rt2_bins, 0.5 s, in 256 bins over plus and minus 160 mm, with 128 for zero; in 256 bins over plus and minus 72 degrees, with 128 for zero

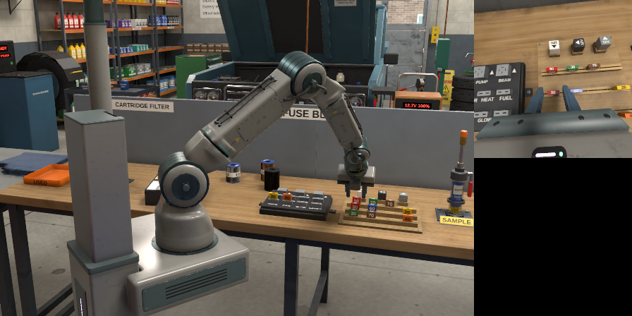R 703 34 71, 45 36 -81, 63 -78 0, 38. Base. Camera -470 -1030 615, 53 80 -27, 83 -56 0

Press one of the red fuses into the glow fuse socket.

0 128 128 125 128 128 128 167 128 128 128
